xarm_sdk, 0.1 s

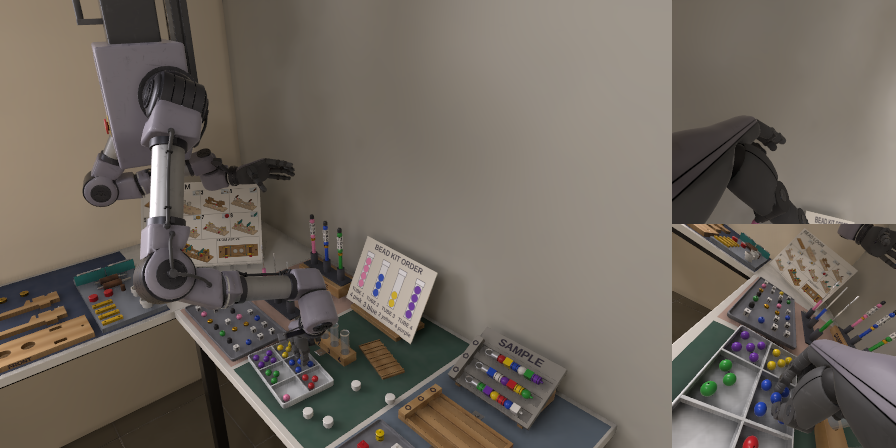R 220 -339 788, 0 0 -100, 7 100 0, 2, tips 14 34 124, 21 59 126, 5 44 71, -11 40 63, -27 37 57. L 344 108 1104, 40 -89 -22, -88 -30 -37, 96, tips 15 12 123, 26 -105 124, 5 -106 125, -16 -106 121, -40 -102 103. Base. Camera -98 -1221 1560, 39 82 -41, 90 -44 -3
right.set_servo_cartesian([219.7, -338.9, 787.6, -179.9, 0.1, 175.8])
right.set_gripper_position(20)
right.move_thumb(14.4, 34.0, 124.2)
right.move_index(21.5, 58.9, 125.5)
right.move_middle(5.0, 43.7, 70.7)
right.move_ring(-11.4, 40.2, 62.5)
right.move_little(-27.1, 37.4, 56.6)
left.set_servo_cartesian([344.1, 107.9, 1103.8, -120.9, -64.7, -127.4])
left.set_gripper_position(850)
left.move_thumb(15.0, 12.1, 123.1)
left.move_index(25.9, -105.4, 124.4)
left.move_middle(5.0, -106.2, 125.3)
left.move_ring(-16.1, -106.0, 121.4)
left.move_little(-39.7, -102.0, 103.2)
base.move(0.0, 0.0, 0.0)

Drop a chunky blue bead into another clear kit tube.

right.set_servo_cartesian([231.4, -332.2, 818.5, -179.9, 0.1, 175.8])
right.set_gripper_position(0)
right.move_thumb(15.8, 42.1, 122.1)
right.move_index(20.5, 51.1, 123.4)
right.move_middle(5.0, 43.7, 68.5)
right.move_ring(-11.4, 40.2, 59.8)
right.move_little(-27.0, 37.4, 54.9)
left.set_servo_cartesian([344.0, 107.5, 1103.8, -120.9, -64.7, -127.4])
left.move_thumb(15.0, 12.0, 123.1)
left.move_ring(-16.2, -106.1, 121.3)
base.move(-0.1, 0.0, 0.0)
